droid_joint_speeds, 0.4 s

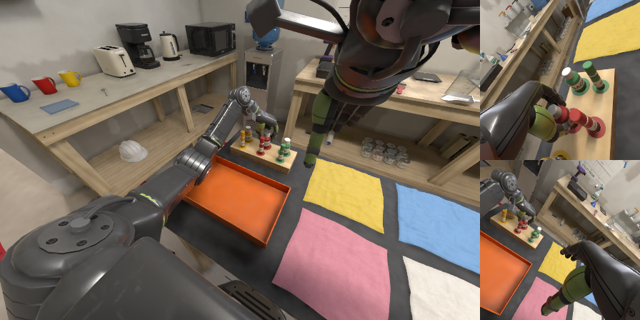R joints 127 13 -79 107 -87 101 -85, 360 34 343, 0 0 -100, 100 0 0, 96, tips 15 -12 123, 21 106 124, 4 106 125, -13 107 122, -28 104 102. L joints 58 20 -14 60 54 -86 -42, 646 218 87, 5 -5 -100, -64 76 -7, 28, tips 14 -24 124, 24 -67 125, 6 -68 125, -10 -43 56, -22 -42 51. Torso joints 368. Base. Head 30 45. Camera 94 41 520, 62 35 -71, 49 -87 0

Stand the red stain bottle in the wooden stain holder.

[0.00, 0.00, 0.00, 0.00, 0.00, 0.00, 0.00, 0.00, 0.000, 0.000, 0.000, 0.000, 0.000, 0.000, 0.000, 0.000, 0.000, 0.000, 0.000, 0.000, 0.000, 0.000, 0.000, 0.00, 0.00, 0.00, 0.00, 0.00, 0.00, 0.00, 0.63, -0.002, 0.050, 0.010, 0.003, -0.029, 0.004, 0.000, -0.028, 0.007, 0.000, 0.000, 0.000, 0.000, 0.000, 0.000, 0.000, 0.000, 0.000, 0.000, 0.00, 0.00]
